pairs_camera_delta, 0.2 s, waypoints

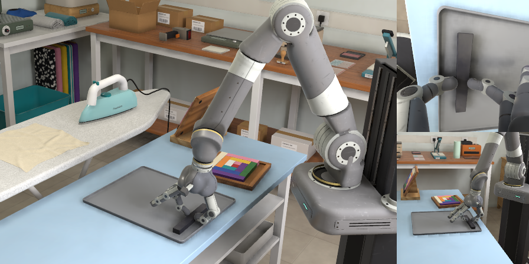R -20 255 1708, -17 88 45, -85 -36 39, 17, tips 0 -22 158, 30 118 163, 0 18 160, -30 117 163. Base. Camera 1698, 5 -92 -39

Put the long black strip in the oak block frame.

position x=+0 y=+0 z=+0 rotation rx=-0.4 ry=+0.2 rz=+0.2 grip=-15 thumb thumb_x=+0 thumb_y=+2 thumb_z=-1 index index_x=+0 index_y=-1 index_z=+0 middle middle_x=+0 middle_y=-4 middle_z=-2 ring ring_x=+0 ring_y=-5 ring_z=+4 | base forward=+0 left=+0 turn_left=+0.0
